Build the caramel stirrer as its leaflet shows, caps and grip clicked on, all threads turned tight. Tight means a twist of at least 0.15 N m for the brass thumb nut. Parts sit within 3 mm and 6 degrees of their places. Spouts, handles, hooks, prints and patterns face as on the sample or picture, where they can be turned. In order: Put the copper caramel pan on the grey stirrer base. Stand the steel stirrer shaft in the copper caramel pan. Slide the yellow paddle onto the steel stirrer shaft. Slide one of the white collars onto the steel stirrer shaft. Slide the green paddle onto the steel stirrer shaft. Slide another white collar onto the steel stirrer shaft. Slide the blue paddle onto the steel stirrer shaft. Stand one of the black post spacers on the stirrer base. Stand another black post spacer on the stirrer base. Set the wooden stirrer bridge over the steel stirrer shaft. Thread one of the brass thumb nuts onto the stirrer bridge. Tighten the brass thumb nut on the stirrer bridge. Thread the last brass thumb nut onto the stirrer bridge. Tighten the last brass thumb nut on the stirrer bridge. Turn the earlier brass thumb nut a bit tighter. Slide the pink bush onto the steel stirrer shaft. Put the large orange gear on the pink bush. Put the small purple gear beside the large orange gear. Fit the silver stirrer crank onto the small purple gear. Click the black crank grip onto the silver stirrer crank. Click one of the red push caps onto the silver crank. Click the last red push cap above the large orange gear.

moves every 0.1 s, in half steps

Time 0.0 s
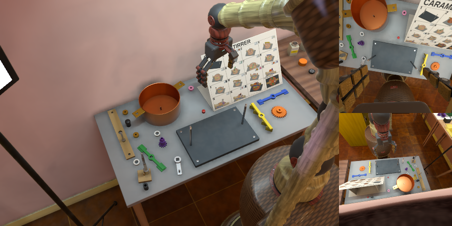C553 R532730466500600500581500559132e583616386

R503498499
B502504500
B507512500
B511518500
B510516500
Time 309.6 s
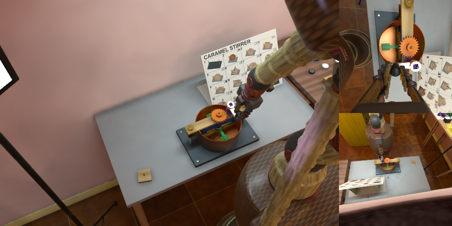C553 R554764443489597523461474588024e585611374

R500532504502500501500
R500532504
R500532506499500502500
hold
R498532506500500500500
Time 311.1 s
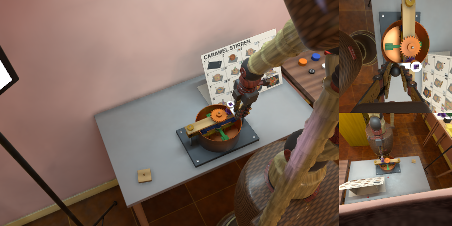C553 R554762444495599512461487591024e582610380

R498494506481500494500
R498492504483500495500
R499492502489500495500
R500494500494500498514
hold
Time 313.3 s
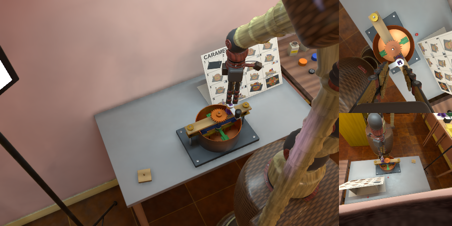C553 R547748455501600499508501600038e579609386

R469514544502576501500
R470524546502576501500
R470534548502576501500
R467544549502576501500
R467550549502576501500
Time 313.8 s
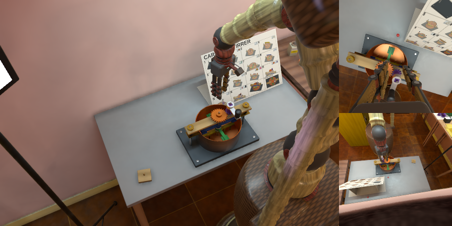C553 R538755468501600500571500570038e570615402

R468554547502576501500
R468554545502576501500
R468554545502576501500
R468556545502576501500
R472562543501570503500
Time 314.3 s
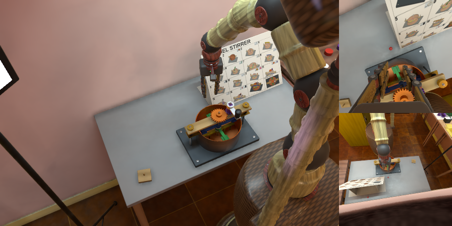C553 R528770481501600500600499506038e560626419

R476568538501560503500
R485578526502542501500
R492590514504524502500
R496596505504512502500
R499590502502508501500
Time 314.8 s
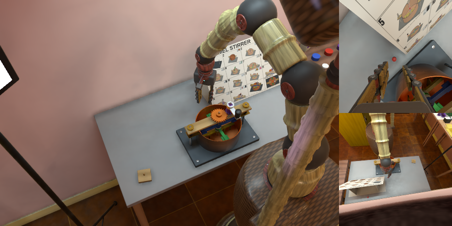C553 R523792489500600500594500465038e552642433

R500566500
R501542498
R502518496
hold
hold
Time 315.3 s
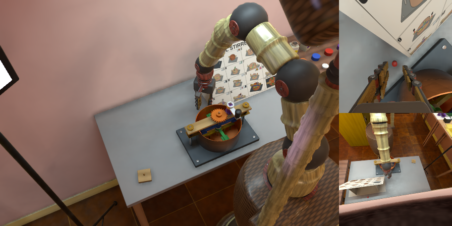C553 R522806490500600500593500463038e550649438

hold
hold
hold
R500496500
hold
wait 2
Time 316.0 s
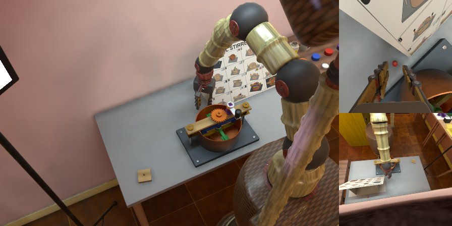C553 R522806490500600500593500463038e550649438

R502504501500500500490
R501510503
R501522503
R501530503
R502530501
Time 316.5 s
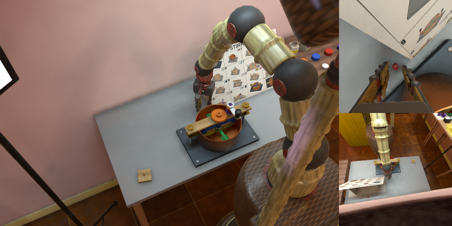C553 R522811491500600500593500463035e549653441

R502524501
R503514499
R503506497
hold
hold
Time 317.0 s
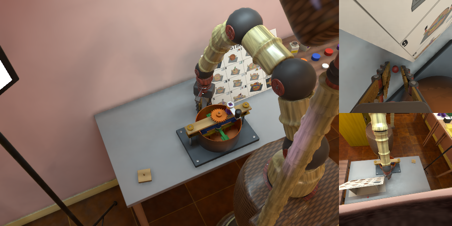C553 R522815491500600500593500463028e548656442

R501498498500500500481
hold
hold
hold
hold
hold
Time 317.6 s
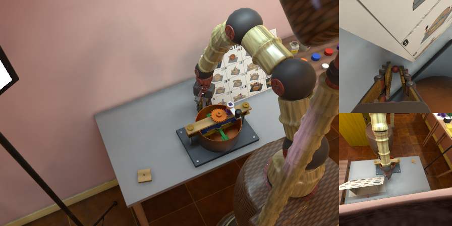C553 R522815491500600500593500463019e548656442

hold
hold
hold
hold
hold
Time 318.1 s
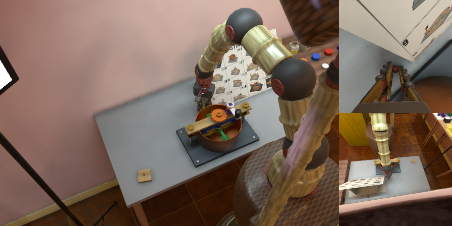C553 R522815491500600500593500463015e548656442

hold
R503480499
R504458495
R508426490
R512404486
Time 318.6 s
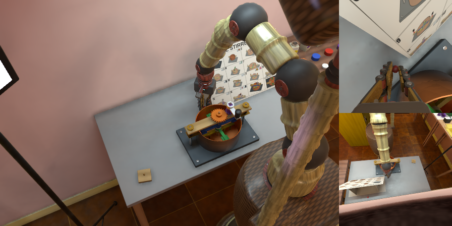C553 R523807490500600500593500463015e550649438

R518390482
R522390477
R528394468
R536400459
R543406453
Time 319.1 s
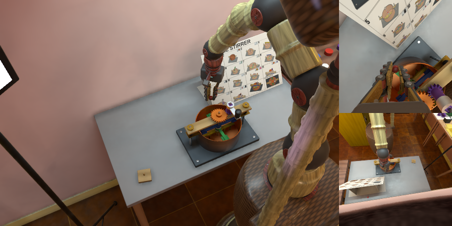C553 R531776481500600501593501463015e560629422

R547408448
R549412442
R552418441
R555436438
R552456441
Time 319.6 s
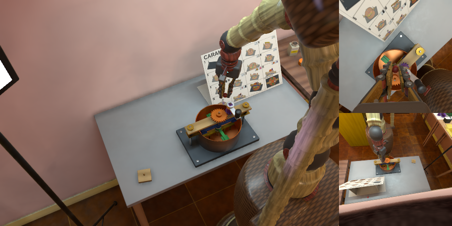C553 R544757465500600501593501463015e573614399

R540484456
R524502473
R511506489
R503500497
hold
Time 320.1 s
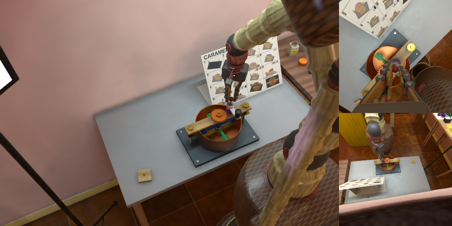C553 R548757461500600500593500463015e576612394

hold
hold
hold
hold
hold
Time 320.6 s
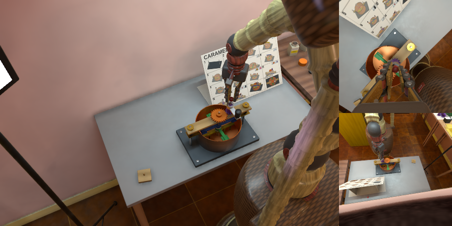C553 R548756460500600500593500463015e577612394

R503498499
R502500496
R500502494
R499504493
R500506494
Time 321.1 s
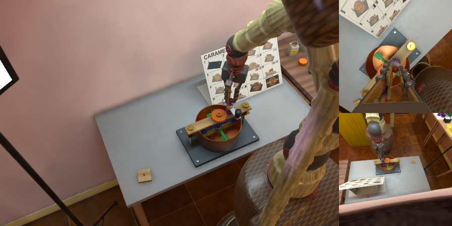C553 R548758459500600500593500463015e576612394

R500508494
R502508496
R502508496
R503510499
R503514499
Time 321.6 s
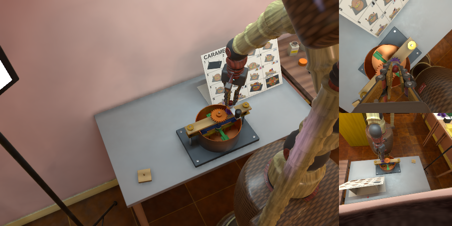C553 R548761459500600500593500463015e576613395

R502510501
R503498499
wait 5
R502496501
hold
hold
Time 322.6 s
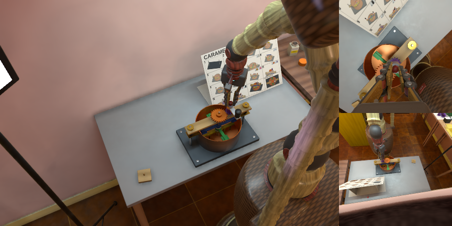C553 R548761459500600500593499463015e575613396

R502496501502500501513
hold
hold
hold
hold
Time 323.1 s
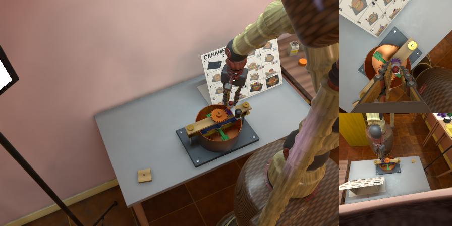C553 R548761459500600500593500463021e575613396

hold
hold
hold
hold
R502484501500502500500
R504470506500504500500
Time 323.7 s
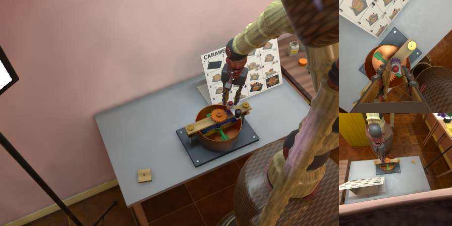C553 R548759459500600501592500462028e576613395

R508458527500510500500
R511456552500518500500
R512464581500528500500
R516476599498534499500
R516482608500536500500
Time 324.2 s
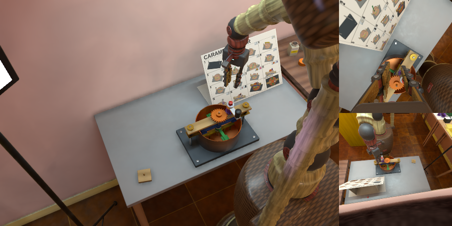C553 R551750479500600500581500442028e576613401

R517482606500538500500
R519480603502538501500
R518478604503538499500
R518480604503538499500
R517482606503536499500
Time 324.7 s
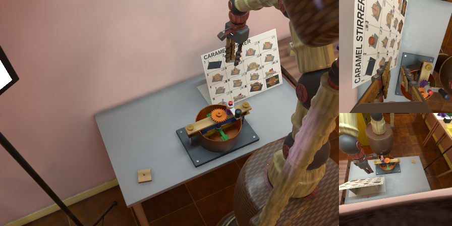C553 R555746508500600499556499417028e575620420

R515484606503532499500
R513484605502528501500
R513488605502518501500
R513492607503510499500
R509496605
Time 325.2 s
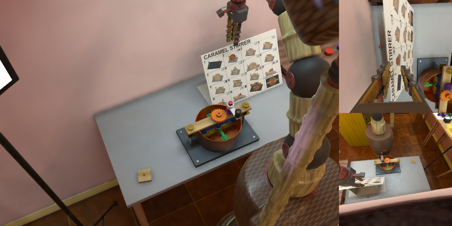C553 R559743538500600499539499408028e575632440

R509500601
R509516584
R507534563
R503556536
R500570515
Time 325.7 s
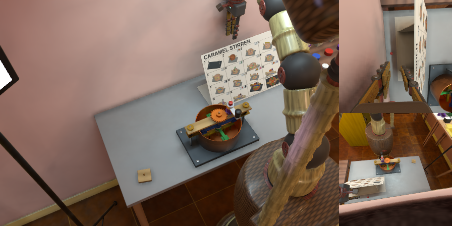C553 R561751556500600499539499408028e575649456

R499576502
R499576497
R500576494
R500574496
R500572496
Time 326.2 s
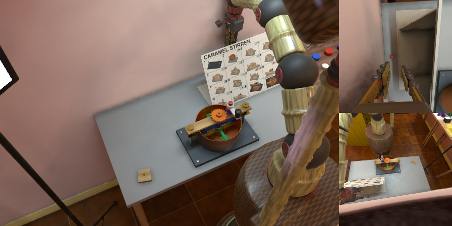C553 R561775557500600499539499408028e574659462

R500572496
R500572496
R499570497502500501500
R499566497
R498556499504500502500
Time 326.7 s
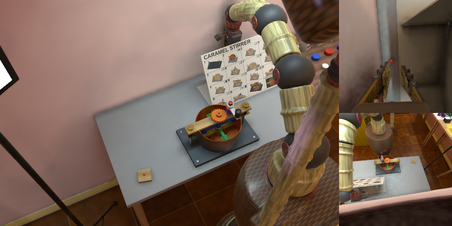C553 R561793557500600500539500408028e574670466

R497546501506500502500
R497538503507500503500
R498534504507500503500
R498530504506500502500
R497522503504500502500
